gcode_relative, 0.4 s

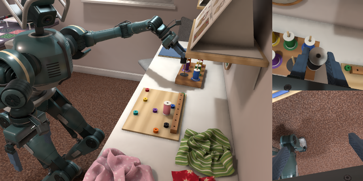R 336 -423 60, 0 0 -100, 0 -100 0, 110. L 630 313 168, 77 2 -64, 3 -100 1, 31. Base. Camera 793 -769 571, -31 81 -50, 93 37 3

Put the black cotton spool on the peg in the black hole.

T2 G91 G1 X2.4 Y13.6 Z0.0 A0.0 B0.0 C0.0 S24.8
